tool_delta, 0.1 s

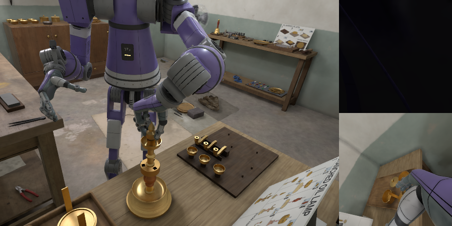R -292 321 613, 84 29 -46, -54 36 -76, 96, tips 15 -12 123, 21 106 124, 4 106 125, -13 107 122. L -28 346 508, 0 100 0, 82 0 -57, 21, tips 13 -26 124, 23 -61 125, 6 -62 125, -10 -43 55. Base. Camera 1365, 3 49 87, 100 -7 0

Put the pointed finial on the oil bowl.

R500500500t500500500 L501501501499500494501t500501500i500499500m500499500r500501501 B500500500
